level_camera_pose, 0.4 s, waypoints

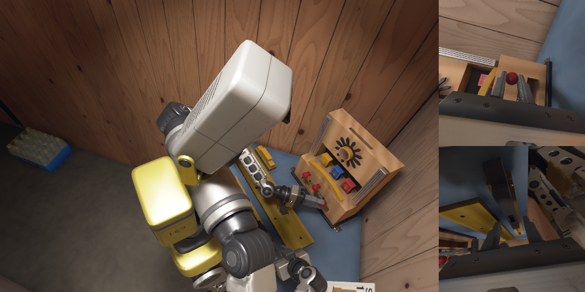R 203 959 252, -26 77 58, -92 0 -40, 46. L 386 924 424, 95 0 -31, 0 100 -1, 24. Base. Camera 1018, -1 79 61, 100 1 0
R551740313474577558408500460046 L597731356595500469500600499024 B500500500

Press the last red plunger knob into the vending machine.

L598731357595500469500600499000
